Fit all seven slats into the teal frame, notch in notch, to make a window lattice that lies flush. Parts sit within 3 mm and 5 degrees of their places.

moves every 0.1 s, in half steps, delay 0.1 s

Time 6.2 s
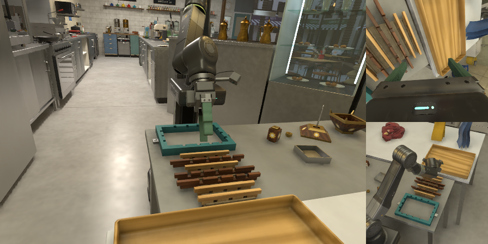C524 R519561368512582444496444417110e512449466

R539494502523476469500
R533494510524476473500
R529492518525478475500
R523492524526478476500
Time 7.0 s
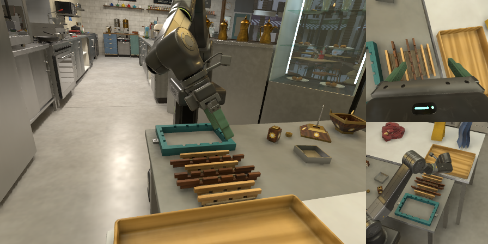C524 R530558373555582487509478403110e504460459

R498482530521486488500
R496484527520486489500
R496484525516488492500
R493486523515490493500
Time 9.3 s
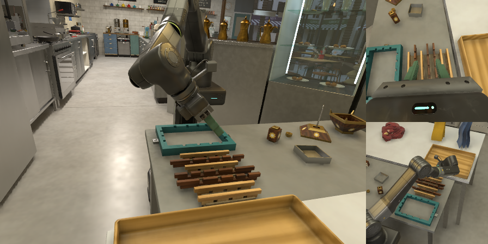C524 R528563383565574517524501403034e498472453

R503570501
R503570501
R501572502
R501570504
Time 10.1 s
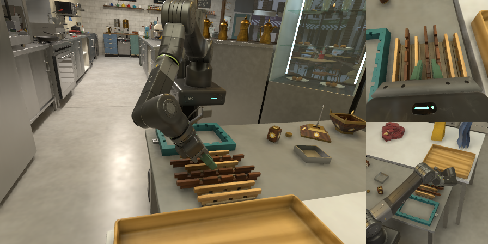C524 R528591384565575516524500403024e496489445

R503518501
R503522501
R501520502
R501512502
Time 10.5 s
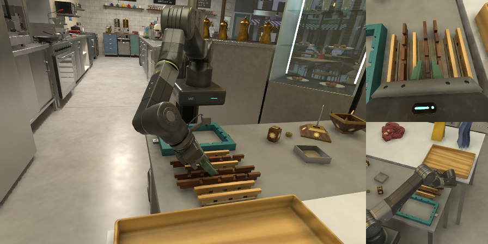C524 R528596383565575516524500403024e496493444

R501504502
hold
hold
R501498502500500500476
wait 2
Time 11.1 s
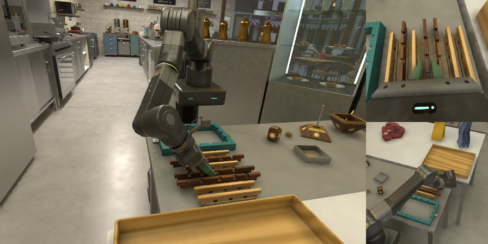C524 R528597383565575516524500403024e496495444

hold
hold
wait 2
R501488502
R501474502
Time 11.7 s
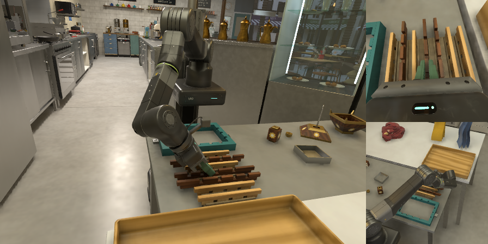C524 R528597383565575516524500403009e496494444

R501458502
R501452504500502500500
R503460508500506500500
R502470512500514500500
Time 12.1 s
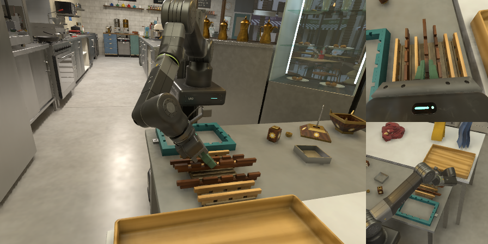C524 R528588384565575515522500402009e497487446

R501478516500524500500
R501484523500532500500
R501490527500536500500
R501492527500538500500
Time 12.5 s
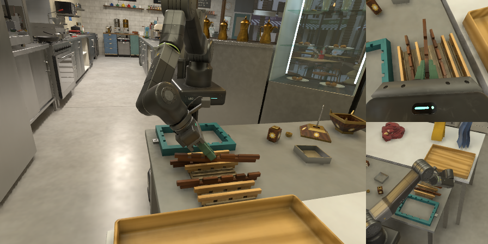C524 R528585387567575502504500400009e496479450

R499494528500538500500
R499496528500538500500
R500498525500538500500
R500498525498536501500
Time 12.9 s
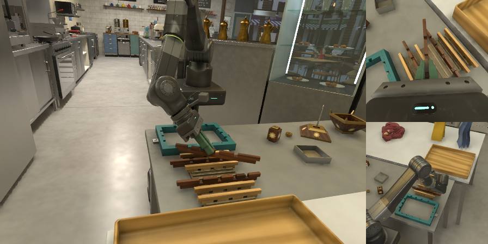C524 R528584393565574483475500403009e496468455

R499500528499536503500
R499498528501538502500
R499498528500538500500
R496498527500538500500
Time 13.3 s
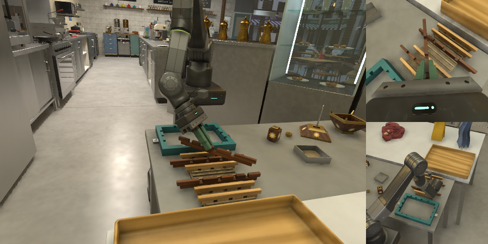C524 R527584398557575466449500414009e500461459

R496498527500538500500
R497500528500536500500
R497498528501536502500
R497498528501538502500
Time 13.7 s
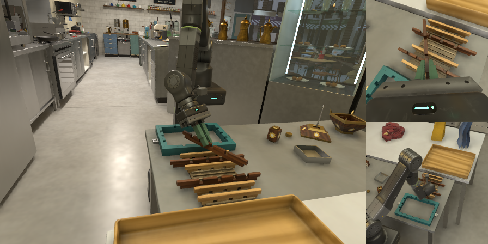C524 R526584405544575450425501434009e510455461

R497498528498538501500
R496498527498538501500
R494498527500538500500
R495498529500538500500
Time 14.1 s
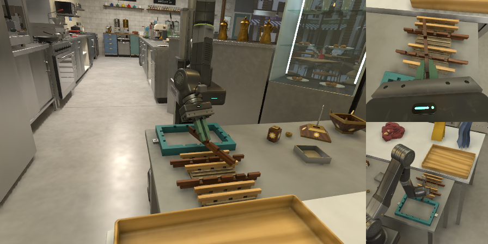C524 R525584410530575441411500455009e519453462

R495498529500538500500
R497498528501538502500
R497498528499538503500
R495498529498538501500
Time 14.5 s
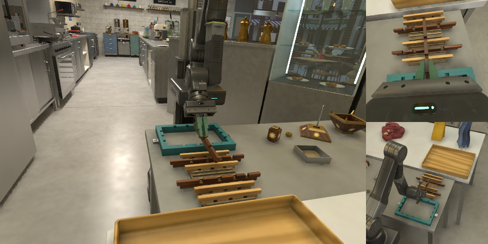C524 R523585418510575435401500485009e533450465

R494498527500538500500
R494498527500538500500
R495498529498538501500
R492500532500538500500
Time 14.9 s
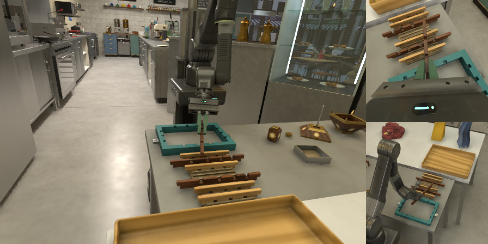C524 R522584424491574434401500513009e541448468

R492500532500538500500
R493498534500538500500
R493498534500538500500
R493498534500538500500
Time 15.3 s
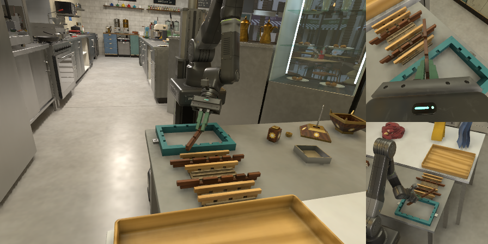C524 R520584430475574438407500537009e544447469

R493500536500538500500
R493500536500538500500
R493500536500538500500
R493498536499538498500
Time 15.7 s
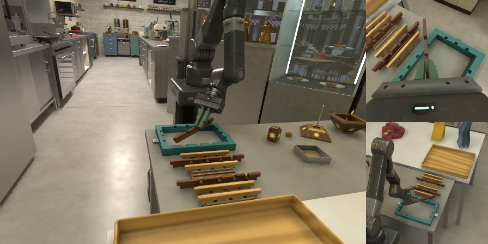C524 R519584437458574447421500562009e547446471

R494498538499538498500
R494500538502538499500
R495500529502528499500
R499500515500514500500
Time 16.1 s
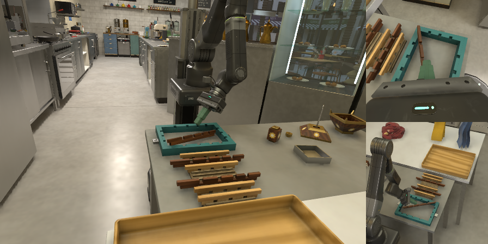C524 R518584445446575461442500581000e547446471

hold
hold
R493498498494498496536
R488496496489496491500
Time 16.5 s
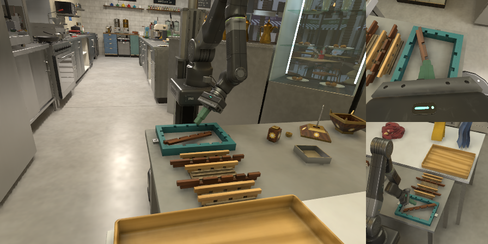C524 R518585446445574462444501583000e547446471

R480496492484492484500
R474498486478490480500
R471500484476490479500
R471502484475488477500
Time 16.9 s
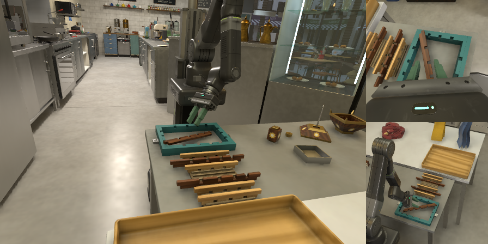C524 R512584443459574448440521577036e544446470

R471504482473488477500
R472506480473488477500
R475510477473488477500
R475512477473488476500
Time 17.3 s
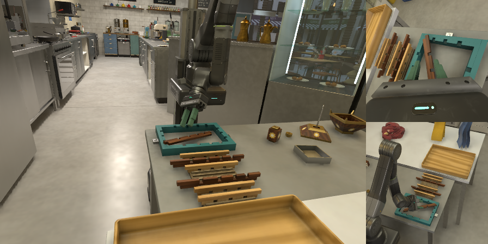C524 R507586439474570433440542568036e540452464

R473516477473488476500
R474518479475488477500
R477516482478490480500
R483512487482492483500
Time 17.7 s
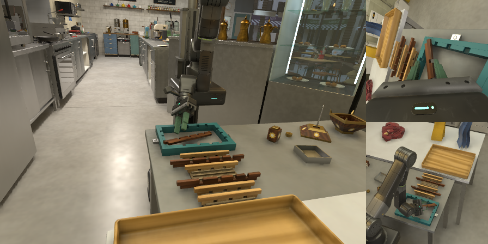C524 R502590434492560421444563554036e524466452

R489506493486496490500
R495502498492498496500
hold
hold
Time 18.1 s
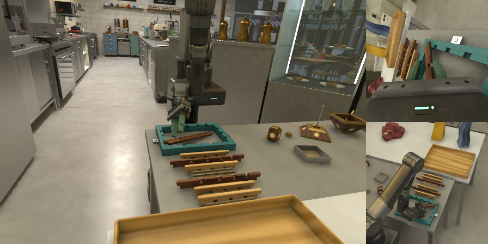C524 R500591432498554416447571547036e513474448

hold
hold
hold
R498500501
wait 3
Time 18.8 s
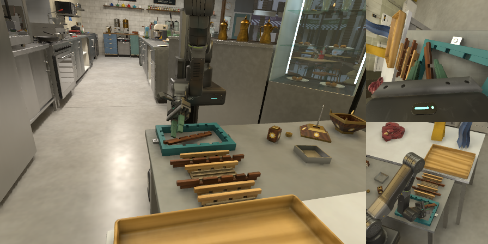C524 R499591432498554416447571547036e513474448

R501502496
R500506487503500501500
R497514480
R497516473503500503500
R498516475
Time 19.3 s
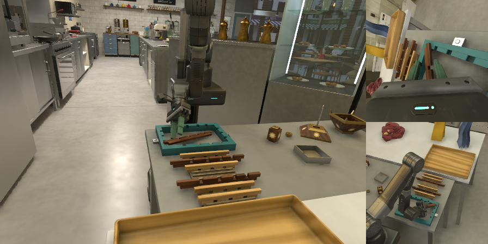C524 R499593429498555417446570547036e513474448

R500512481503498501500
R499508490
R499502496
R500500500
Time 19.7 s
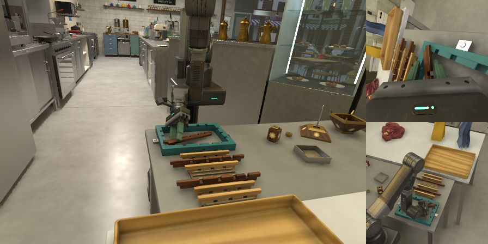C524 R498596425498557418445568548036e513475448

hold
hold
hold
R501498502501500502497
R501498502501500502497
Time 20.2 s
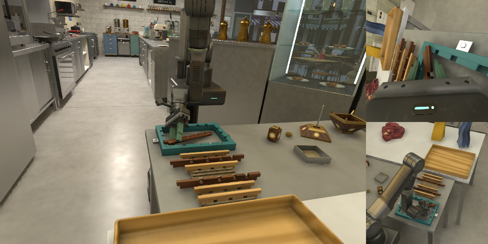C524 R498596424498557418445568548036e513475448

hold
hold
hold
R501498504500500500497
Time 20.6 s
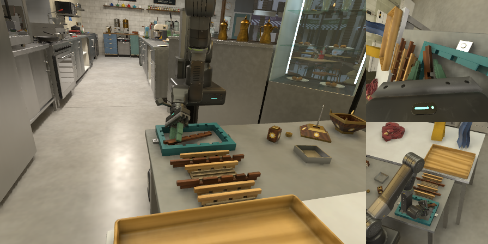C524 R498596424497557418445568549033e513475448

hold
R501498502500500500497
hold
R501498502500500500497
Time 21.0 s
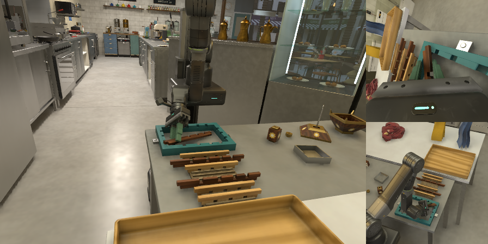C524 R498596424497557418445567549027e513475448

hold
R501500502498500501497
hold
R501498502500500500497
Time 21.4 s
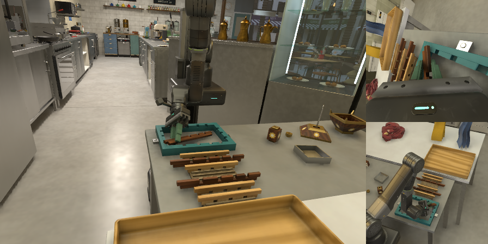C524 R498596424497557418444568548021e513475448

R501498502
R501498502500500500497
hold
R501498502500500500497
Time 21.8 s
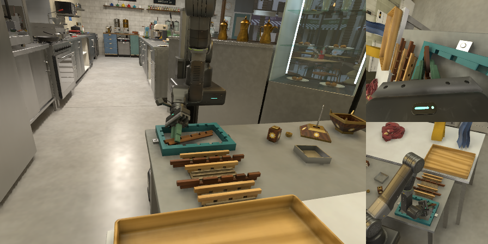C524 R498596424497557418445568549015e513475448

hold
R501498502500500500497
hold
R501498502500500500497
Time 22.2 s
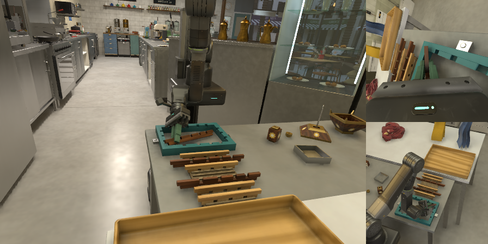C524 R498596424497557418445567549011e513475448

hold
R501498502498500501500
hold
hold
R501492502498500501495
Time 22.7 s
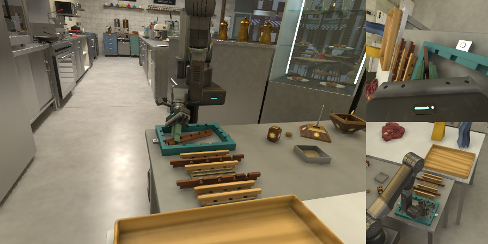C524 R498596425497557418445568549010e513475448

R501484502501500502500
R499482504505504502500
R497486510510508503500
R493486515517512507500
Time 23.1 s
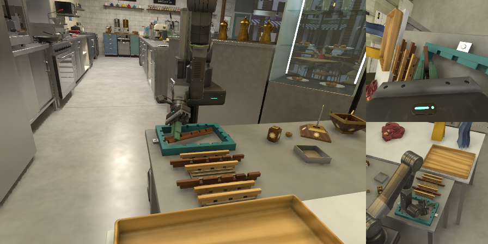C524 R498594425495559419445566552009e515471450

R490484520525516511500
R489484525527520512500
R490486527529520509500
R489490531529520509500
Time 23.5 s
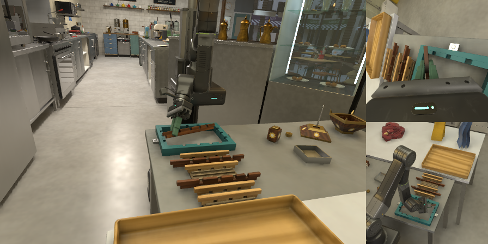C524 R496591429481571432448552568009e521460456

R490492533529520511500
R493496534529520509500
R496498533526518508500
R495502534526518508500
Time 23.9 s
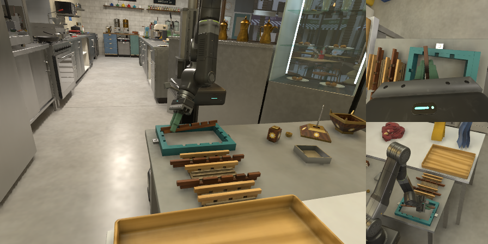C524 R494590436467581451456533584009e524449465

R495506535528518507500
R495508540528518507500
R493510542529518509500
R496510539526516508500
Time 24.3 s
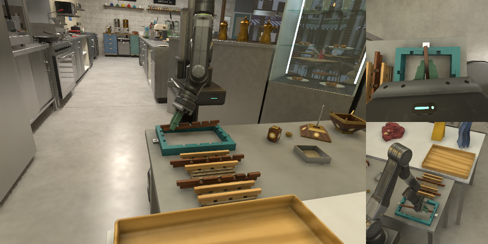C524 R493591444456585473467513593009e518446468

R498510532521514506500
R498506524512510504500
R498502513505504502500
R500500506
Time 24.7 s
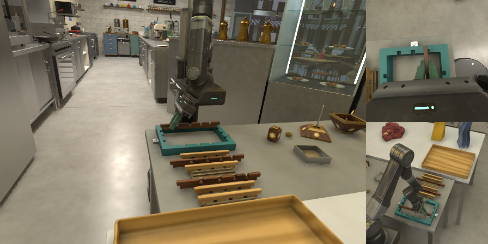C524 R492593449450586488475499597009e517448466

hold
hold
R501506504501502497500
R503512503502502495500
R503516503502502493500
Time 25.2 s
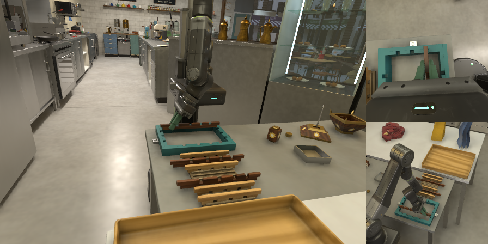C524 R492593450451586489475498597009e516449466

R503518503500500494500
R501516502501500496500
R501512502
R499510503
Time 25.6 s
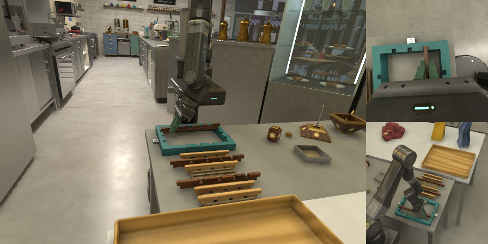C524 R493598450454588490476498597009e514452463

R496508501499500503500
R496508501499500504500
R499508503498500505500
R501508502498500505500
